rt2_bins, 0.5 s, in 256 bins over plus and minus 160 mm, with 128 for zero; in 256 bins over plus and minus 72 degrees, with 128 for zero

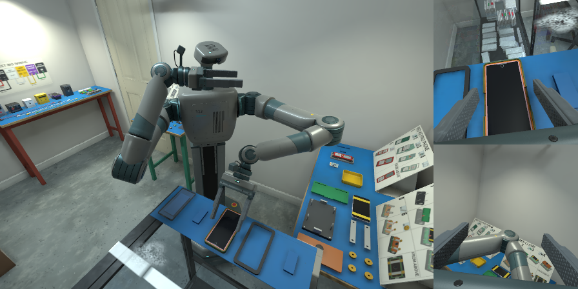R 372 70 481, 12 99 -7, 99 -12 4, 128. L 632 -22 43, 54 -46 -71, -65 -76 -1, 94. Base. Camera 1091 -116 688, -83 12 -55, 16 99 -2

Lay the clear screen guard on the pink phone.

0 128 128 128 128 128 128 0 58 73 138 130 131 128 67 128 128 128
